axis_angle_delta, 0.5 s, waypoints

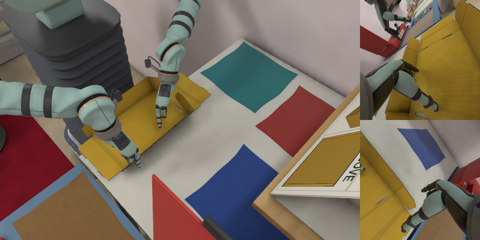R 534 -176 91, -31 -4 -95, 94 12 -32, 61, tips 13 -11 103, 12 89 104, 5 37 62. L 469 25 25, -1 0 -100, -57 82 0, 60, tips 13 10 103, 13 -89 104, 5 -37 63. Base. Camera 915 -333 780, -42 41 -81, 71 71 -1

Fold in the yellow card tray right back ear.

right position: 0.0 0.0 0.0; gripper: 6.0; thumb: 0.0 0.0 0.0; index: 0.0 0.1 0.0; middle: 0.0 0.0 0.0
left position: 0.0 0.0 -1.3; rotation: -0.15 -0.91 0.38 0.2; gripper: 6.0; thumb: 0.0 0.0 0.0; index: 0.0 0.1 0.0; middle: 0.0 0.0 0.0
